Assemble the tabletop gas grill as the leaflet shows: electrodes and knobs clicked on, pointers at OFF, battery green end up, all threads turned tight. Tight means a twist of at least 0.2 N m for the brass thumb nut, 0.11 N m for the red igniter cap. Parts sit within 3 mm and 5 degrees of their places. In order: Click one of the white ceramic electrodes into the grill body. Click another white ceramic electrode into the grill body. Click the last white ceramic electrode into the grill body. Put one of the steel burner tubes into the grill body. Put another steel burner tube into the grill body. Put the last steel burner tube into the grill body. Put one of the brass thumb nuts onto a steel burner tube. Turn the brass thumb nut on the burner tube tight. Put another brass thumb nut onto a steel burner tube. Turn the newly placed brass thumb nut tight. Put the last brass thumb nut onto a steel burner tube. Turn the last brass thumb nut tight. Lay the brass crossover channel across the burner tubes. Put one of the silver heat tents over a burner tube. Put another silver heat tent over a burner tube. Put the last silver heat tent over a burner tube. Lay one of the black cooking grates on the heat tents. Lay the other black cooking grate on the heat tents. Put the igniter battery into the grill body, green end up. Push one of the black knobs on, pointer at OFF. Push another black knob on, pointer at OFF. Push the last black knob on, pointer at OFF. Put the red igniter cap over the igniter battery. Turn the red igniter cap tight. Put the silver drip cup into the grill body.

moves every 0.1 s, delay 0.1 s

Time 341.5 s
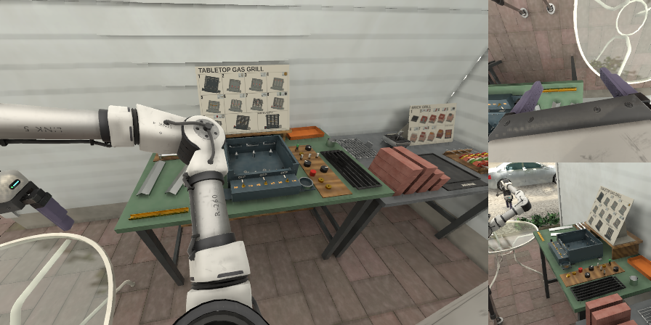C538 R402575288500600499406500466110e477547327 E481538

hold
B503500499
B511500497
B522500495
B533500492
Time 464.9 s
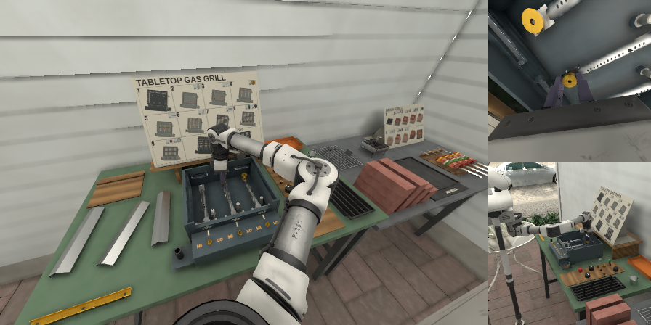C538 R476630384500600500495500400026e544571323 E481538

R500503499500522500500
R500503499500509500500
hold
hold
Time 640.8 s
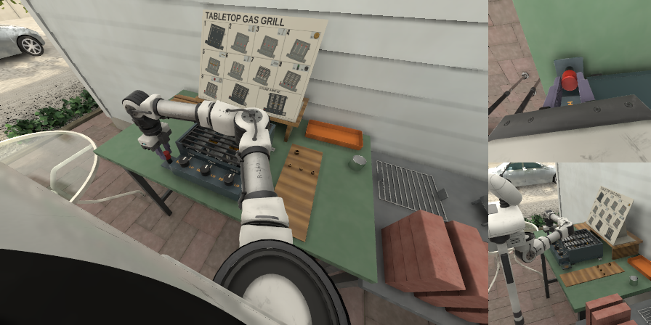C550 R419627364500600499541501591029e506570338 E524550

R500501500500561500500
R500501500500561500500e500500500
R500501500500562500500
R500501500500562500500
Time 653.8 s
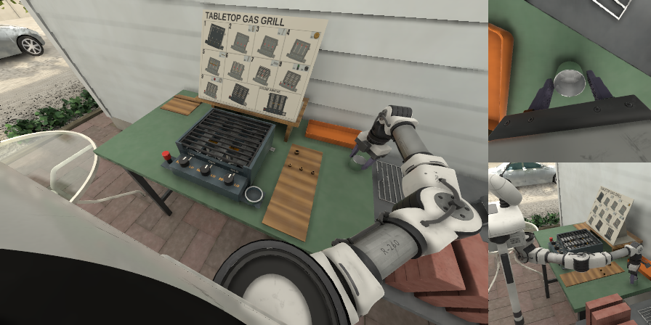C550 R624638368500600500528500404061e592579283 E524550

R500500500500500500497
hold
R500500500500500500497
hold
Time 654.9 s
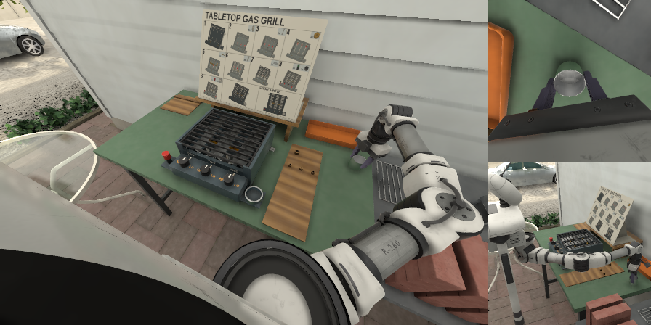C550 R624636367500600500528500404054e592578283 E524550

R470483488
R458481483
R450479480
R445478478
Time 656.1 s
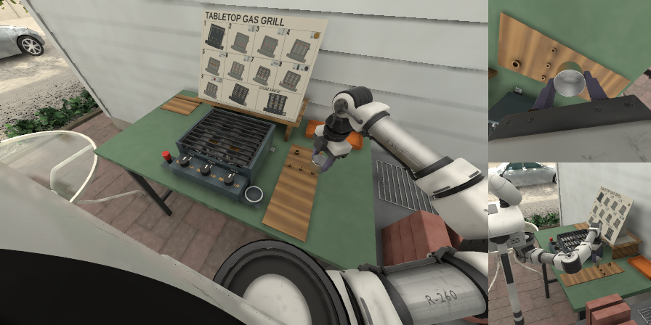C550 R564611342501600500528500404054e598567260 E524550

R441479481
R441479481
R441481482
R441486482
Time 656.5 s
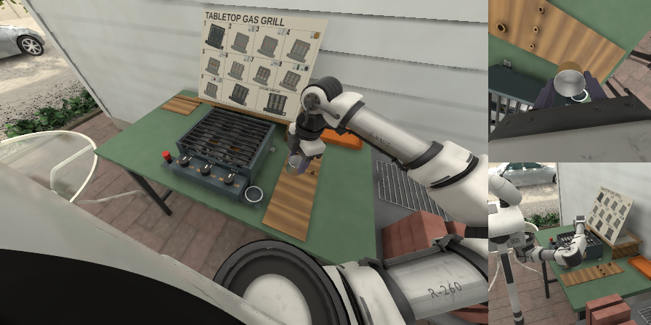C550 R540603334501600500528499404054e596559264 E524550

R441494482
R447509483e491494529
R456524486500500502500e492504528
R469538491
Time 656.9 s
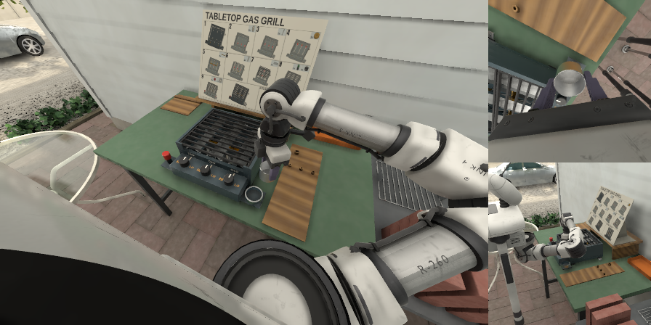C550 R517603326501600500528499404054e592553274 E524550

R480544494
R490539497
R495528499
R499514500
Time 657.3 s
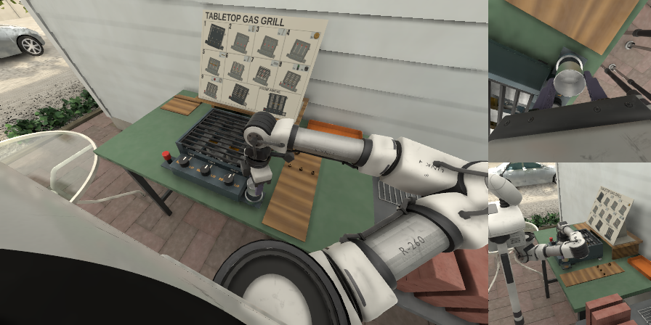C550 R510620324500600499528499404054e590558282 E524550

hold
hold
R500500500
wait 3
R500506500
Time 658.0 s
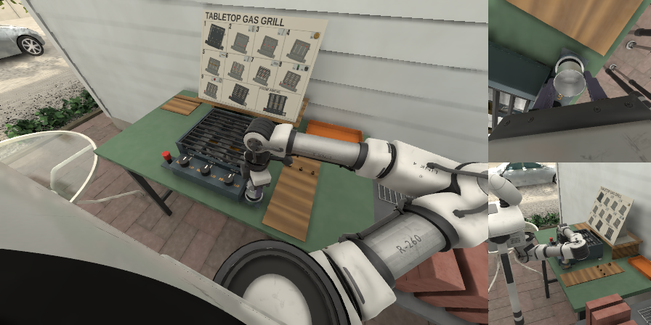C550 R510622324500600499528500404054e590559283 E524550

R500513500
R500515500
R500513500
R500512499
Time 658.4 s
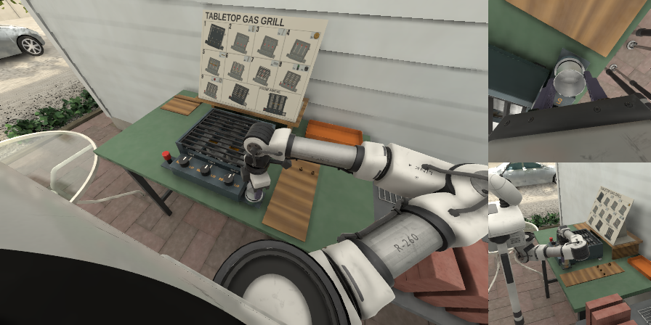C550 R510626324500600499528499404054e591561283 E524550

R500512499
R500507500
hold
R500501500500500499500
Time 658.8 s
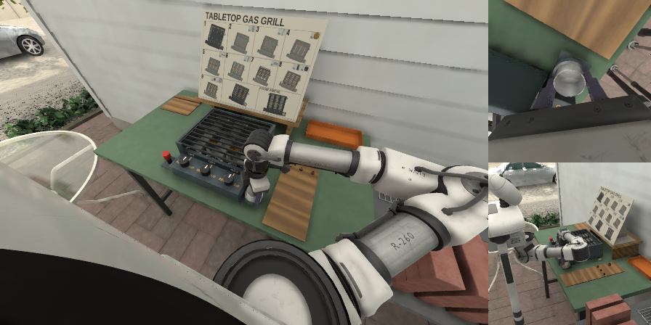C550 R510631324500600499528500404054e591563284 E524550

hold
hold
R500501500500500500511
hold
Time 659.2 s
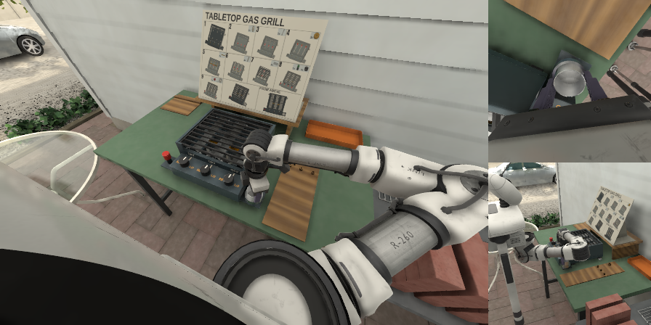C550 R510631324500600500528499404054e590562284 E524550

hold
hold
hold
hold
R500491501
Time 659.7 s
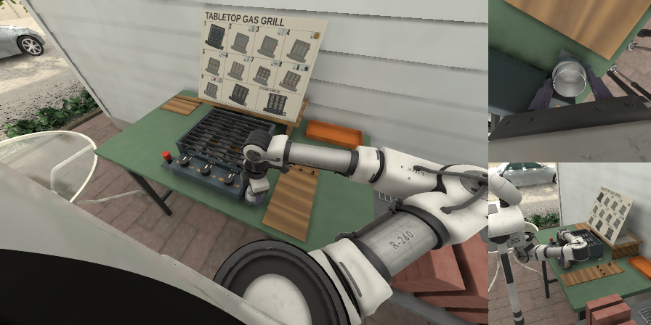C550 R510631324500600500528499404065e590563284 E524550

R500482501
R500473500e500491496
R500467499
R499457497
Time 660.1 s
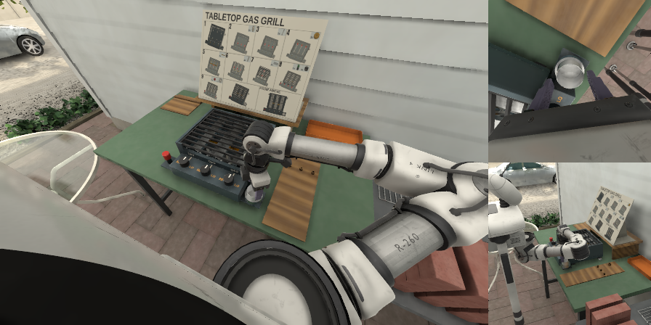C550 R510622324500600500528500404065e590560283 E524550

R497450494500500500526
R495449490
R495454488e496481494
R496465490499500500500e496487497
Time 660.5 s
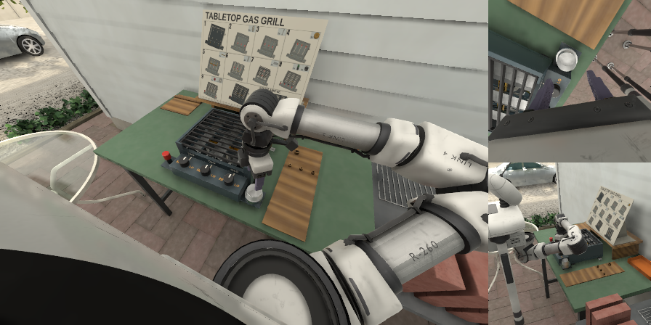C550 R508602321500600500528500404065e589551280 E524550

R497476493
R498488496
R499496499
hold
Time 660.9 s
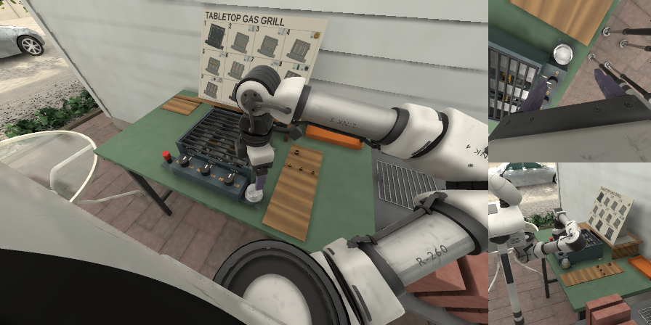C550 R507593318500600499528499404091e588546279 E524550

hold
R500500500
hold
hold
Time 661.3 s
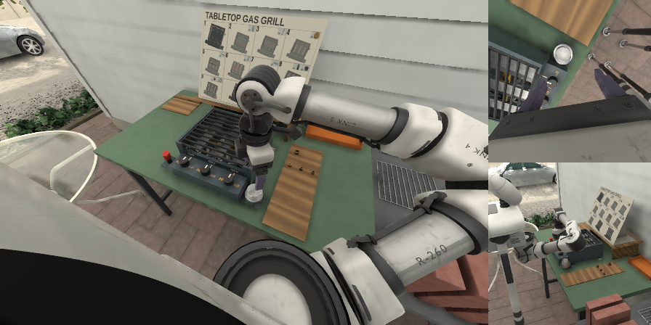C550 R507593318500600499528499404091e588546279 E524550

hold
hold
hold
hold
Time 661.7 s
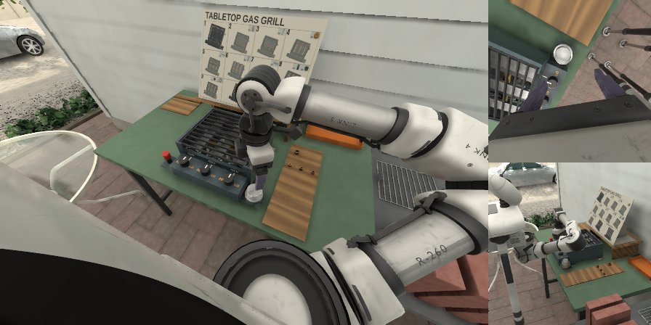C550 R507593318500600499528499404091e588546279 E524550

done
